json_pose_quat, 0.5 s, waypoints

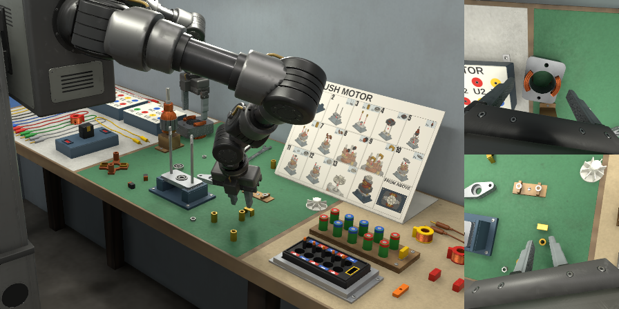R 418 -257 938, 37 22 -90, 51 -86 -1, 30. L 660 298 965, 0 0 -100, -3 -100 0, 104. Base. Camera -479 -1361 1678, 57 72 -40, 79 -61 1
{"right": {"position": [0.418, -0.257, 0.938], "rotation": [0.062, -0.941, -0.256, -0.212], "gripper": 0.030}, "left": {"position": [0.660, 0.298, 0.965], "rotation": [0.001, -1.000, 0.017, 0.001], "gripper": 0.104}, "base": [0.000, 0.000, 0.000]}

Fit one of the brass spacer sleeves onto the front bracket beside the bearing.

{"right": {"position": [0.420, -0.254, 0.901]}}
